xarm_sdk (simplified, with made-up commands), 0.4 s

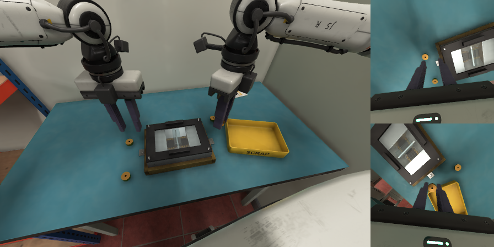R 378 -230 107, 0 1 -100, 53 -85 -1, 24. L 465 24 94, 1 0 -100, -36 -93 0, 37. Base. Camera 144 -28 407, 64 -24 -73, -36 -93 0
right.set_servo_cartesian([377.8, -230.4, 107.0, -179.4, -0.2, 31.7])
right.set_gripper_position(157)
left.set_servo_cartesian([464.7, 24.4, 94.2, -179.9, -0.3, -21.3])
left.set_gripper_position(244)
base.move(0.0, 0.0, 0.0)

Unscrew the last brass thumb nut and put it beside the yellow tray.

right.set_servo_cartesian([435.2, -301.6, 102.7, -180.0, -0.2, 7.3])
right.set_gripper_position(90)
left.set_servo_cartesian([432.2, -46.5, 104.2, -179.9, 0.2, -65.8])
left.set_gripper_position(777)
